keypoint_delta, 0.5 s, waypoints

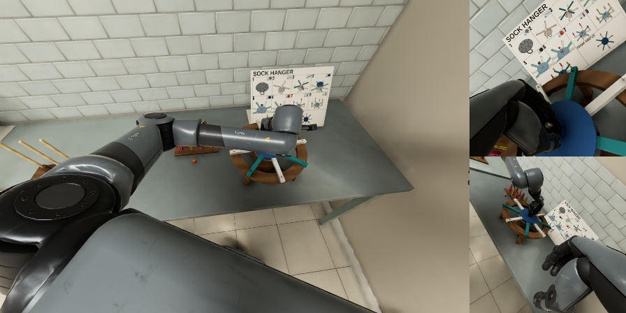R 521 293 130, 0 100 1, -53 0 85, 38, tips 17 20 124, 26 74 124, 6 74 124, -13 40 67. L 146 485 435, 0 100 0, 13 0 -99, 25, tips 17 -22 124, 25 -64 125, 6 -63 125, -13 -41 66. Base. Camera 1445, 0 81 58, 100 0 0

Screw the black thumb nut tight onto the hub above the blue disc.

R500500500502500496497500503t500499500i500500500m500500500r500500500 L500500499498500520503500482t502475493i499513496m500511495r500500497 B500500500
